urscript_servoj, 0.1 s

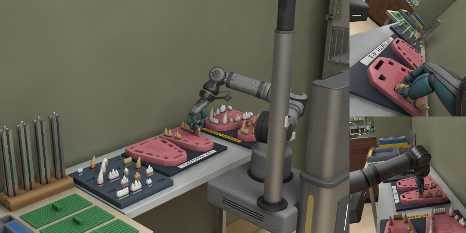R joints 78 90 100 97 -58 81 -58, 457 -73 868, 0 -1 -100, 21 98 -1, 8, tips 13 27 105, 19 46 106, 3 49 105. Torso joints 475. Base. Camera -822 1307 1605, 67 -66 -34, -70 -71 0
servoj([1.3548, 1.5769, 1.7495, 1.6951, -1.0191, 1.4070, -1.0166])
rq_move(231)
set_thumb([0.013, 0.027, 0.105])
set_index([0.019, 0.046, 0.106])
set_middle([0.003, 0.049, 0.105])
set_torso([0.475])
set_base([0.000, 0.000, 0.0000])

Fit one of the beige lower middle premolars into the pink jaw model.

servoj([1.3622, 1.5850, 1.7348, 1.7060, -1.0305, 1.3907, -1.0154])
rq_move(255)
set_thumb([0.015, 0.037, 0.102])
set_index([0.018, 0.038, 0.104])
set_middle([0.003, 0.046, 0.104])
set_base([0.000, 0.000, -0.0001])
